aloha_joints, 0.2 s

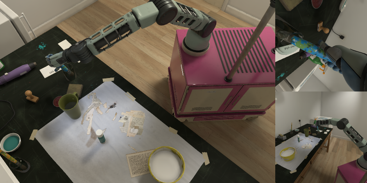R joints -37 48 -16 62 -62 31 -4, 1118 252 158, 61 -72 -32, 68 69 -25, 0, tips 54 81 67, 19 47 71, 4 42 63, -10 40 59, -25 39 52. Camera 710 982 960, -2 -53 -85, -100 4 0
[-0.653, 0.841, -0.274, 1.080, -1.087, 0.548, -0.064, 0.00, 0.054, 0.081, 0.067, 0.019, 0.047, 0.071, 0.004, 0.042, 0.063, -0.010, 0.040, 0.059, -0.025, 0.039, 0.052]

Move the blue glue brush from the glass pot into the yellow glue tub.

[-0.653, 0.841, -0.277, 1.080, -1.088, 0.539, -0.051, 0.00, 0.055, 0.082, 0.066, 0.019, 0.045, 0.067, 0.004, 0.042, 0.060, -0.010, 0.040, 0.057, -0.025, 0.039, 0.051]
